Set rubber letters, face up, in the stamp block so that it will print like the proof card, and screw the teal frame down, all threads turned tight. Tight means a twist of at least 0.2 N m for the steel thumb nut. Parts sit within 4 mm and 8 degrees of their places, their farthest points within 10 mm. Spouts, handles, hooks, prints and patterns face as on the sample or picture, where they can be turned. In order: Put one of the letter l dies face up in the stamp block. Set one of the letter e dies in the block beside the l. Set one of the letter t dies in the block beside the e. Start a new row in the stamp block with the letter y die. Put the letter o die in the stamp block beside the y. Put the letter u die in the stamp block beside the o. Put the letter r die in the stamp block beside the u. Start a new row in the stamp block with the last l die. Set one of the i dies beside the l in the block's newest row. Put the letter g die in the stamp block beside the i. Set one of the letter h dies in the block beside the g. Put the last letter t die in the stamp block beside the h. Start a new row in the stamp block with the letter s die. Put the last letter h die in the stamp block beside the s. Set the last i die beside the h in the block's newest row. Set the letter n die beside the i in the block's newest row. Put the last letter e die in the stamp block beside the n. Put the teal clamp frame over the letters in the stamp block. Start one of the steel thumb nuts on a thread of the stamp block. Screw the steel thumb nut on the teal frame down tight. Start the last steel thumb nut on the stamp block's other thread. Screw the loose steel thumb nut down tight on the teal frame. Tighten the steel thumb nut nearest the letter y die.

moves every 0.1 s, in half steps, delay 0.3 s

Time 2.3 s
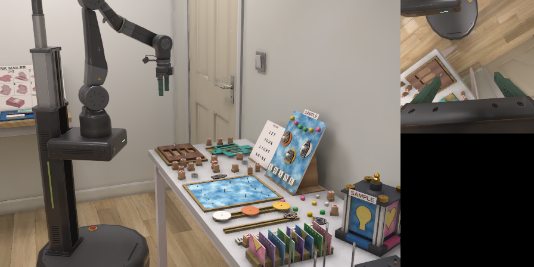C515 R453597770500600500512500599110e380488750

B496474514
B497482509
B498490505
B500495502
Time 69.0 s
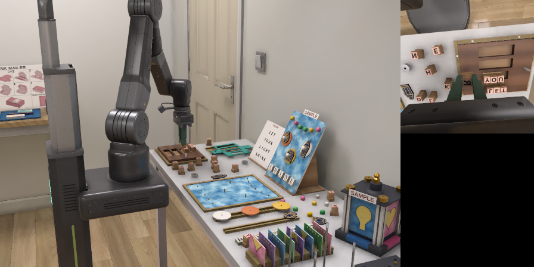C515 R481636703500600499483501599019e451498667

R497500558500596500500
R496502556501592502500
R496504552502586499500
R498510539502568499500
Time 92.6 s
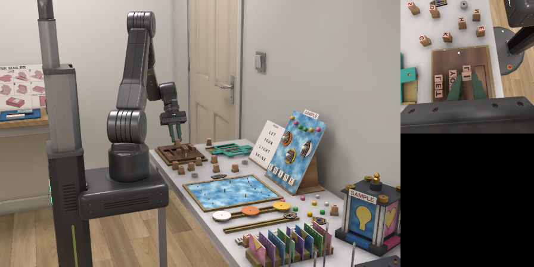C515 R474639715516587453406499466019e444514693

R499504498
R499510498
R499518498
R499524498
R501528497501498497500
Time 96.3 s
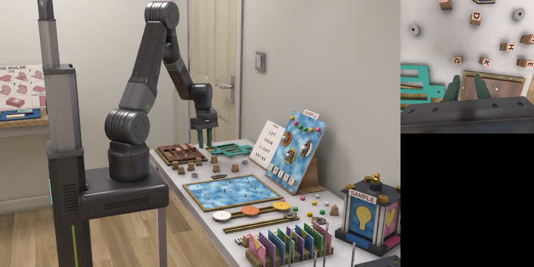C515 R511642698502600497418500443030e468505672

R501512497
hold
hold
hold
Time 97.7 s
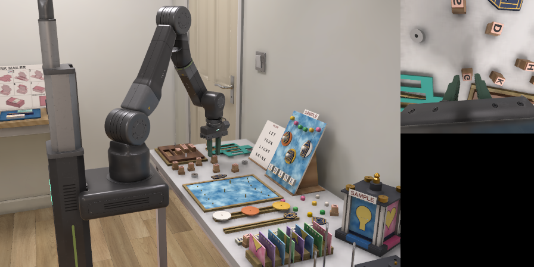C515 R514650696500600500420500440030e476509674

hold
hold
R499498498500500500470
hold
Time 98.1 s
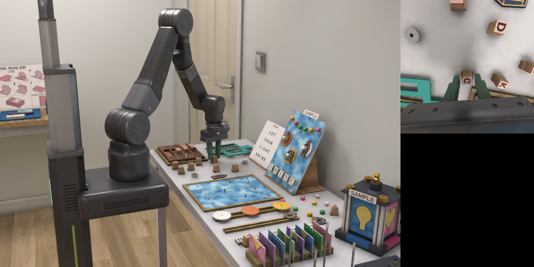C515 R514652696500600500420500440030e477511676

hold
hold
hold
hold
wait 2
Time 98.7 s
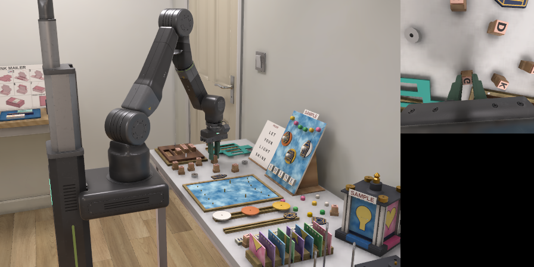C515 R514652696500600500420500440019e477511676

R497490499
R497478499
R499460498
R497446499
R485440506500504500500
R467446515500508500500
R441464529500512500500
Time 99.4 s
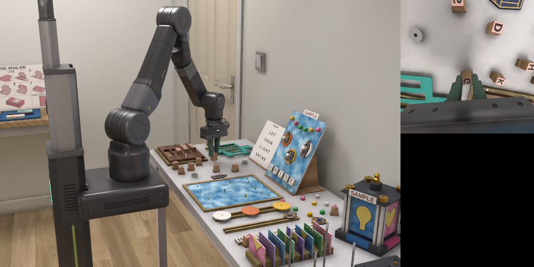C515 R514644697500600500420500440019e473506671

R417480544500516500500
R401490553500518500500
R396496556501520502500
R400502554501522502500
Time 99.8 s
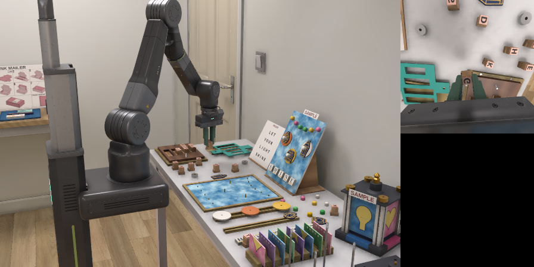C515 R504636702500600500416500446019e462501668

R407506550501520502500
R426512540501516502500
R449516527501510502500
R474516511501506502500
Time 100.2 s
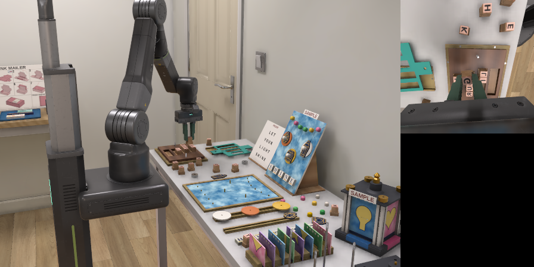C515 R482636714501600500409500460019e450501672

R492512502
R499508498
hold
hold
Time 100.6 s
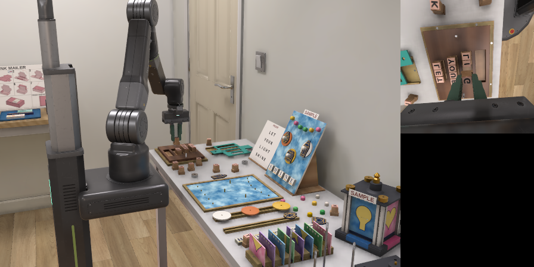C515 R473639719500600500406500466019e447502676

hold
R502502499
R502508499
R499518498
R499526498
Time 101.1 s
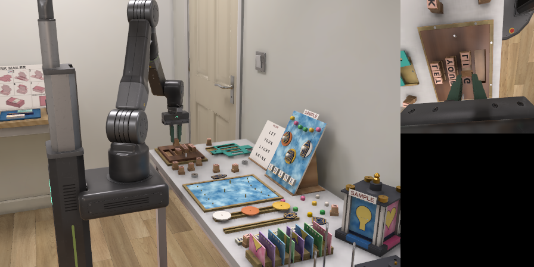C515 R473640719500600500406500466019e448503677

R501528497
R501524497
R500518496
R500514496
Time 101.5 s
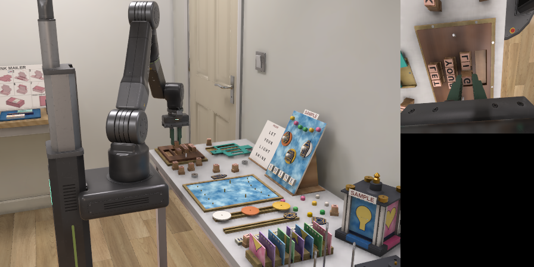C515 R473645719500600500406500466019e448506681

R502510495
R502508495
R501506497
hold
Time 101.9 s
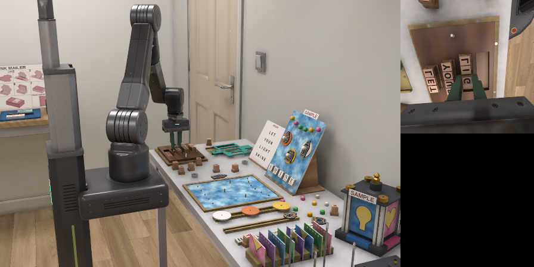C515 R473649719500600500406500466019e449508684

R501502497
hold
hold
R501502497500500500510
R501502497500500500505
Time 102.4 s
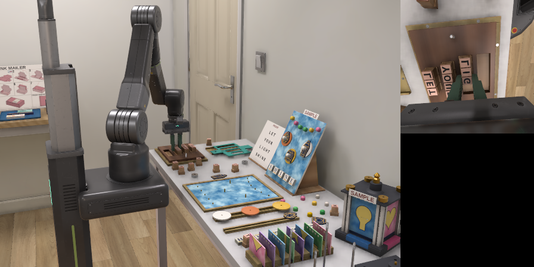C515 R473650718500600500406500466019e449508685

hold
hold
hold
hold
R499496498
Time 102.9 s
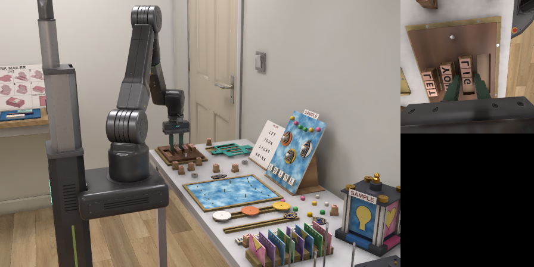C515 R473650718500600500406500466024e450508685

R499490498
R499482498
R500472500
R503466494500500500506
R513464482
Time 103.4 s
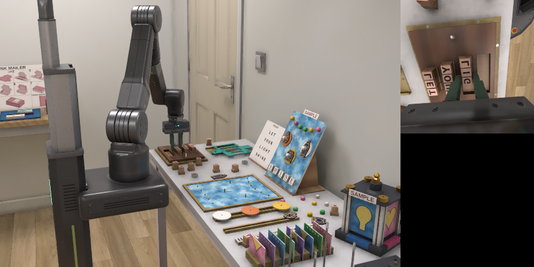C515 R473649718500600500406500466024e449507683

R528470463
R545482440
R561492419
R570496406
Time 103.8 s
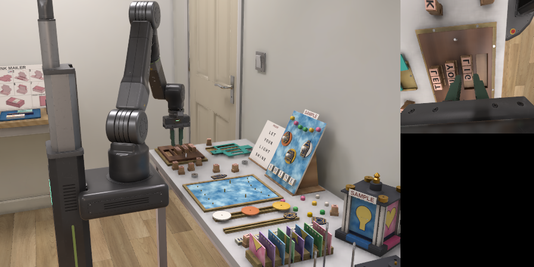C515 R476641714500600500406500466024e450502676

R573498399
R575500398
R577500398
R578500399
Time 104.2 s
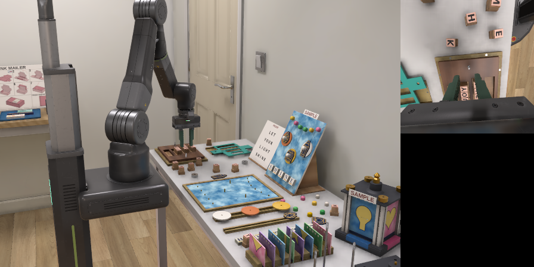C515 R491640695499600500406499466030e459499666

R576500400
R575500398
R577500398
R578500399
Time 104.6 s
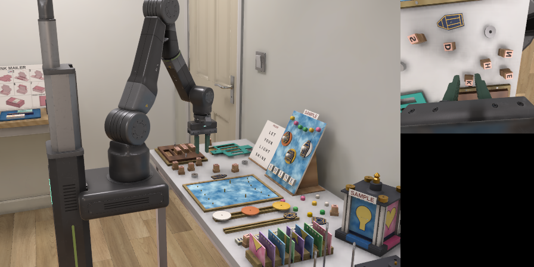C515 R505640676499600501406499466030e470499657

R578500399
R579500403499504498500
R584500407499510498500
R588500410497514499500
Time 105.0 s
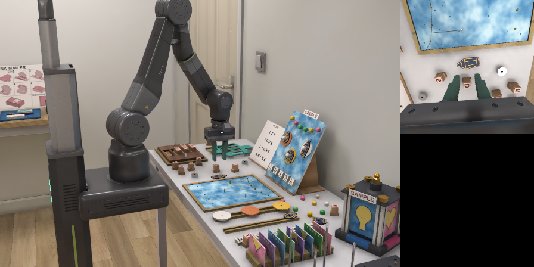C515 R524640651499600501406499466030e481500646

R591500412497516499500
R592500414499518498500
R593500416499520498500
R593500416499522498500
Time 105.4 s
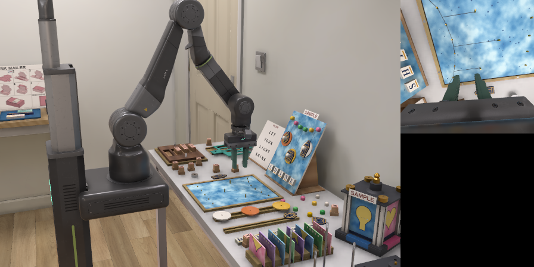C515 R543640632499600500403499475030e493504636

R592500417499520498500
R592498417497520499500
R592498417497520499500
R590500418499520498500
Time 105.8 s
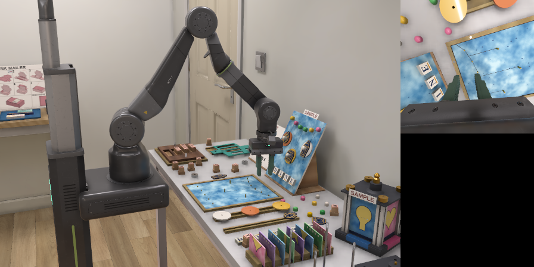C515 R564641613500600501400500491030e505512626

R590500418499520498500
R591498419500520500500
R587500421500520500500
R582504424499520498500
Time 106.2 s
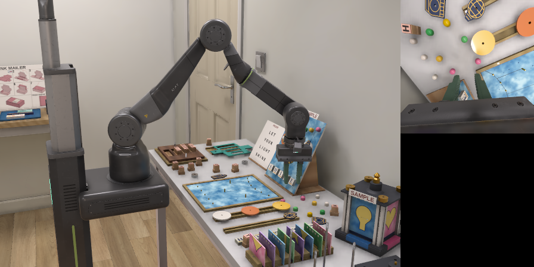C515 R582641597500600500400500504030e516523617

R569508438499516498500
R549516456499510498500
R528518476499506498500
R509516491
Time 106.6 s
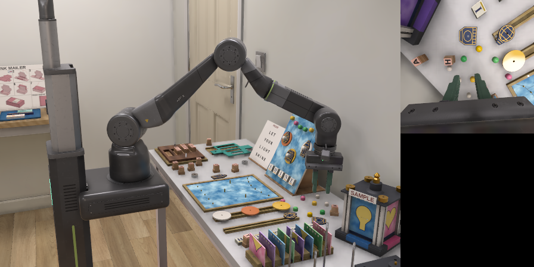C515 R601641580499600500402499519030e527539608

R500508500
hold
hold
hold
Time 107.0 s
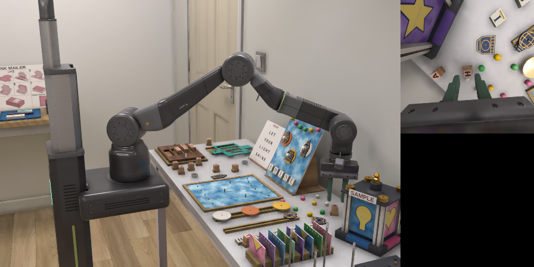C515 R606646575499600500403499523030e530544606

hold
R497498504
R496498505
hold
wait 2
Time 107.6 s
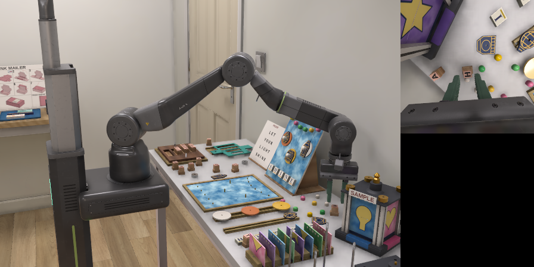C515 R606646576500600500403500523030e530544606

R498502501
R497506499500498500500
R497512499
R497516499500498500500
R497520499
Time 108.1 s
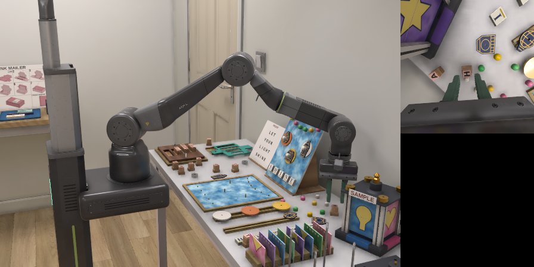C515 R606646576500600500403500522030e530544606

R498520501499498498500
R498514501
R496506502
hold
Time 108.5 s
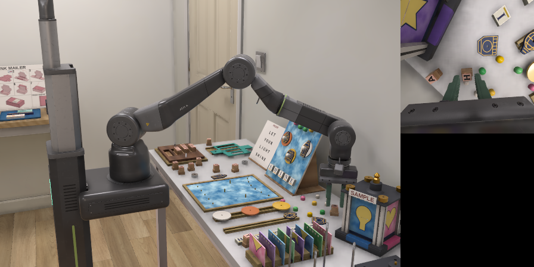C515 R606651575500600500402500521030e531547606

R498500501
R498498501500500500470
hold
hold
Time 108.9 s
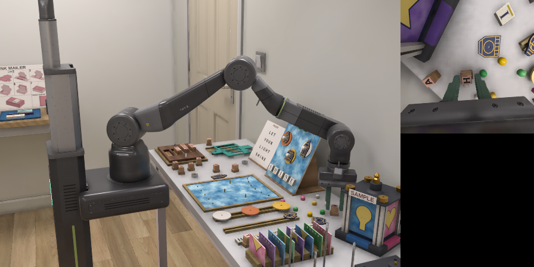C515 R606652575500600500402500521030e531547606

hold
hold
hold
hold
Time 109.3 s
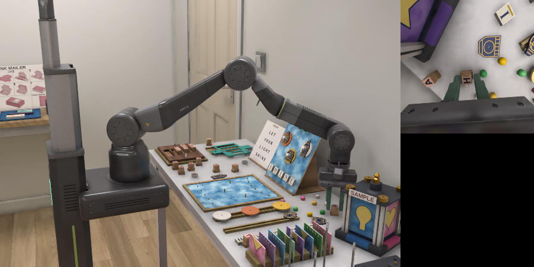C515 R606652575500600500402500521019e531547606

hold
R498488501
R498476501
R498458501
R495444503
R483438516500498500500
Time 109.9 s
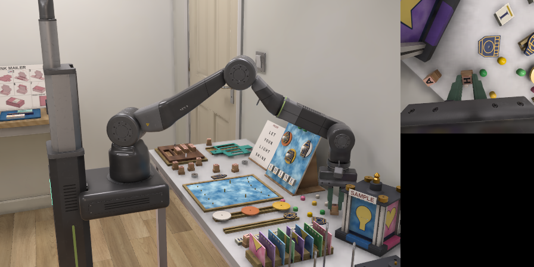C515 R606649575500600500402500521019e531546606

R470446532
R450464554500494500500
R432482573500492500500
R422490587500490500500
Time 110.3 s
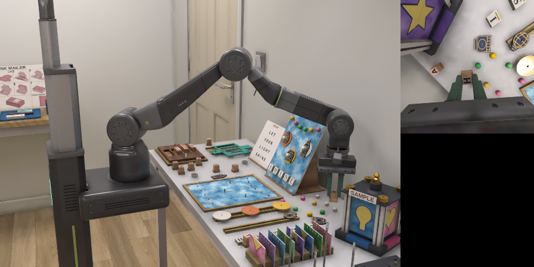C515 R603638579500600500402500520019e526537608

R416496593501490502500
R413498592501490502500
R413498592500490500500
R414498594500490500500
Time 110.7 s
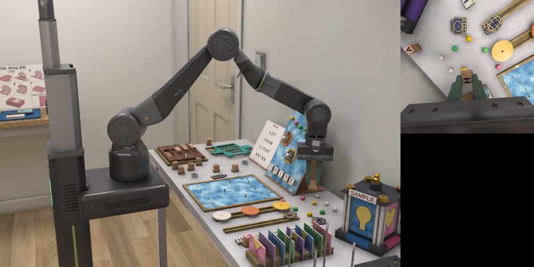C515 R585636599500600500401500512019e515522618

R414498594500490500500
R416498593501490502500
R415498591501490502500
R415498591501490502500
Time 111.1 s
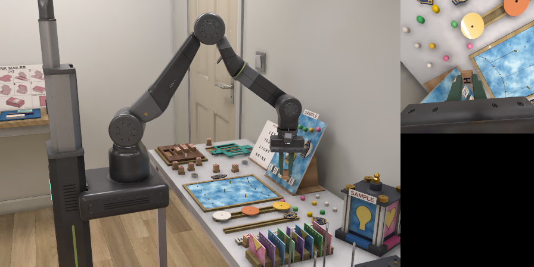C515 R568636617500600499400501505019e504511628

R414498594500490500500
R416498593502490499500
R415498591503490501500
R415498591501492502500
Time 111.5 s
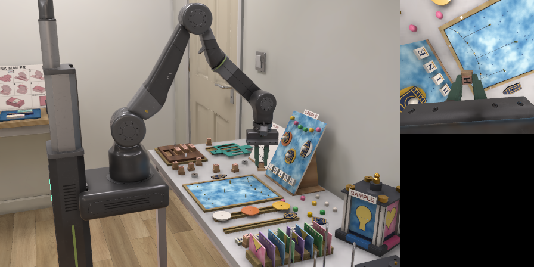C515 R550636637500600499400500497019e492505638

R416498593500492500500
R416498593500490500500
R416498593501490502500
R416498593503490501500
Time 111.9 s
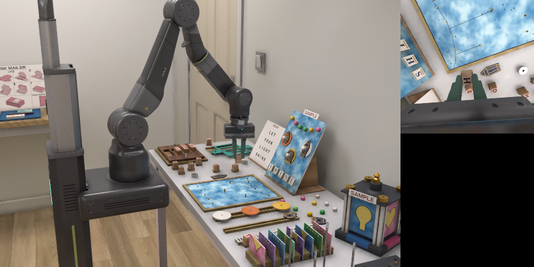C515 R529636660501600499401500489019e480500648

R416500593503490501500
R416498593501490502500
R418498592501490502500
R418500592501490502500
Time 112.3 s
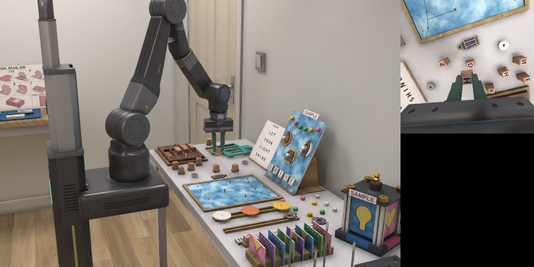C515 R510636680500600499402500482019e469498656

R416500593501490502500
R417498595503490501500
R419498594503490501500
R419500591501490502500
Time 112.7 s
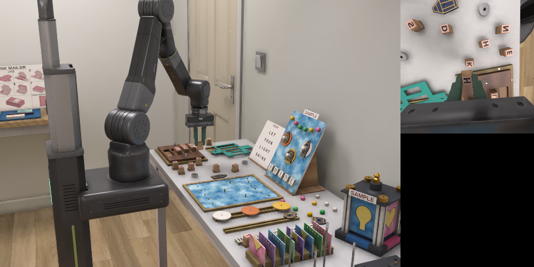C515 R494636698500600499403500475019e458499665

R426504585501492502500
R441510568501494502500
R460516544500494500500
R481516524
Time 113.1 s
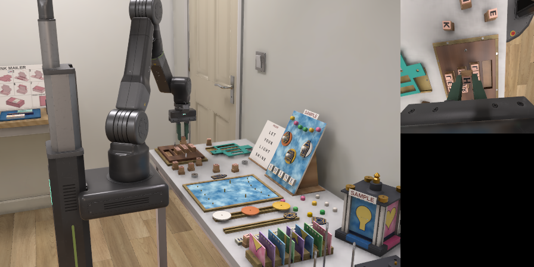C515 R475636719500600499405500468019e449501673

R494514510
hold
hold
hold
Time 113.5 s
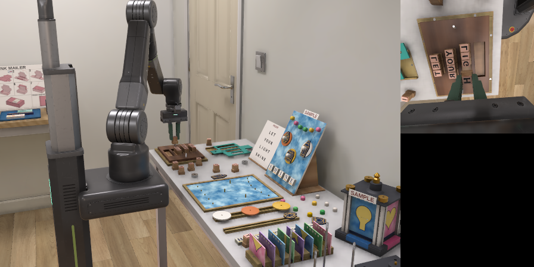C515 R471640724500600499406500466019e446504679

hold
hold
R503500496
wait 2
R501500497
hold
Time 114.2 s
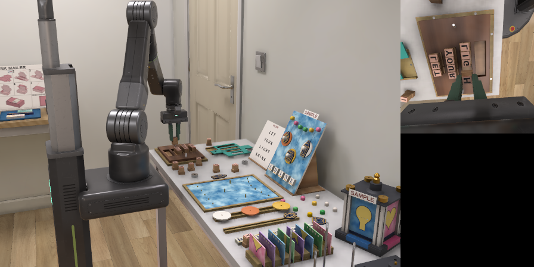C515 R471640723500600499406500466019e447504679

hold
R499502498
R499508498
R498516496
R500524496501500502500
R501526497
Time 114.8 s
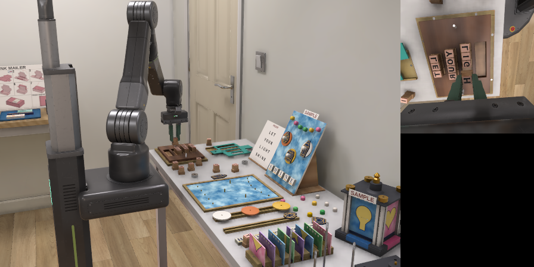C515 R471641723500600499406500466019e447504680

R501526497
R501520497
R501514497
R500510496
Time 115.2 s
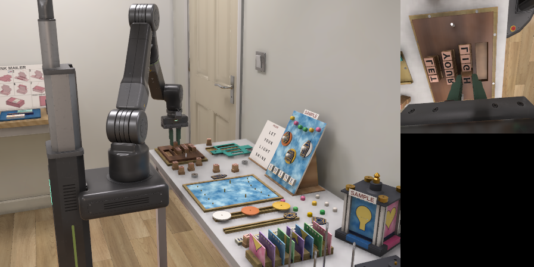C515 R471647723499600500406499466019e448507684

R501508493
R502506495
R500504496
R500502496
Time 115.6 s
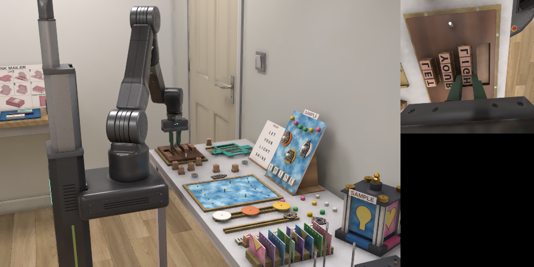C515 R471650723500600500406500466019e448509686

hold
hold
R500502496500500500510
R500502496500500500505
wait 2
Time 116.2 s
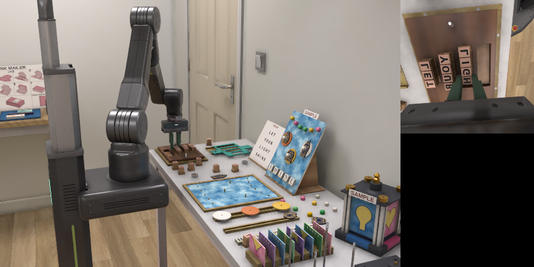C515 R471650723500600500406500466019e448509686

R501498497
R500492500
R500482500
R499472498
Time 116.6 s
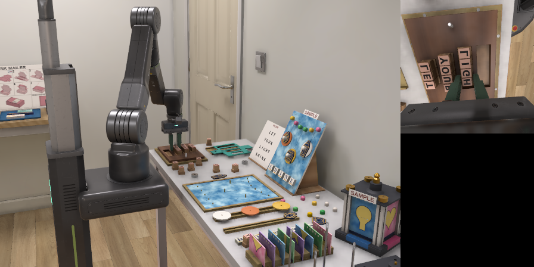C515 R471650722500600500406500466024e448509686

R502466492500500500506
R507464478
R513470457
R522480427500498500500
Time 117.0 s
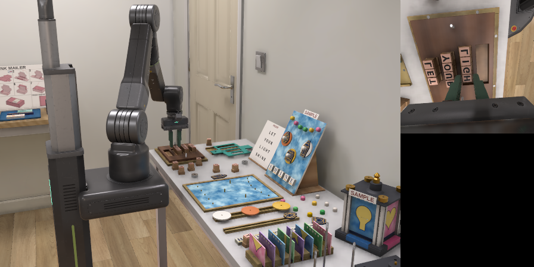C515 R472644721500600500406500466024e448506682

R528490401500496500500
R534496386500496500500
R537498378500496500500
R538500377499496498500
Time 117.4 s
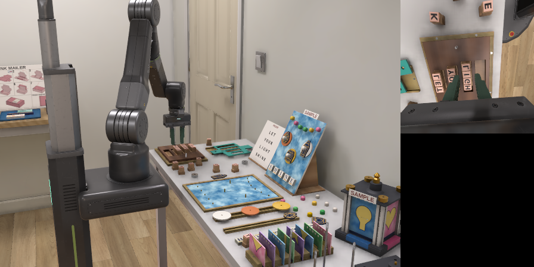C515 R477640704500600500407500464030e450500672

R538500377499496498500
R538500375
R538500375500496500500
R538500377
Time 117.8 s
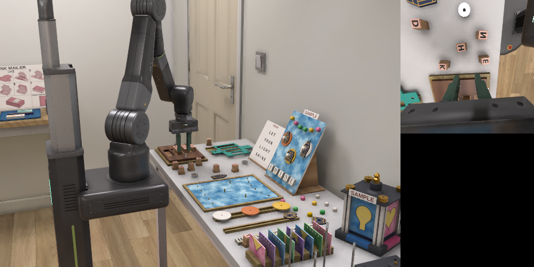C515 R484640681500600501408500462030e456496660

R538500377497496499500
R538500375497496499500
R538500375499496498500
R540500376499496498500
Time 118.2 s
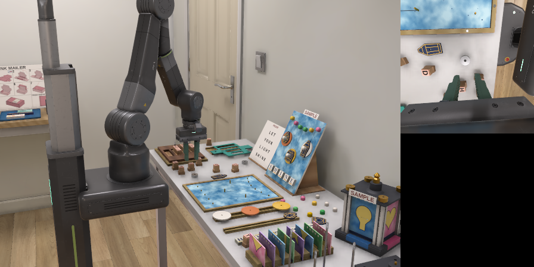C515 R494640651499600501409500459030e463494648

R540500376497496499500
R540500376497496499500
R540500376497496499500
R538500375497496499500
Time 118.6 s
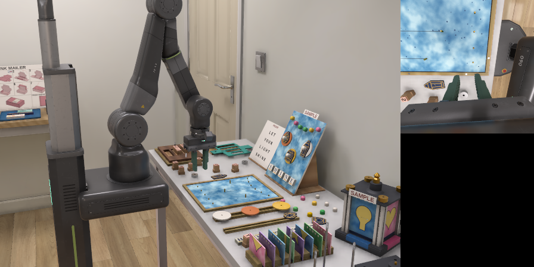C515 R502640624499600501410500456030e472494634

R538500375497496499500
R540500376497496499500
R540500376
R540500376498496501500
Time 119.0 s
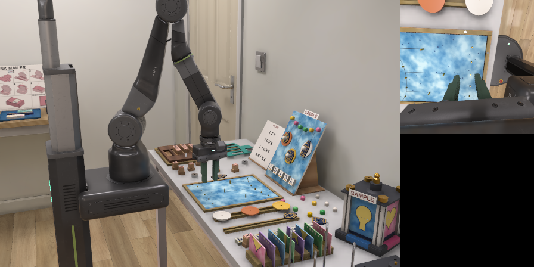C515 R509640600500600501411500454030e479496619

R539500374
R539500374497496499500
R538500377497496499500
R538500377498496501500
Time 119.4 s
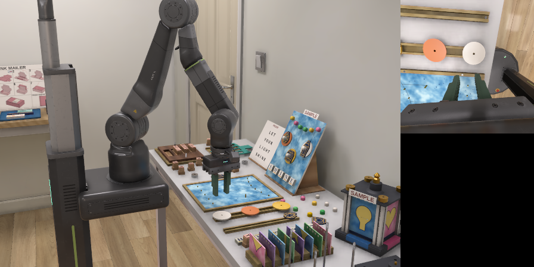C515 R518641573499600501412500452030e485501604

R539502379500496500500
R538504384499496498500
R530506400
R522514427497498499500
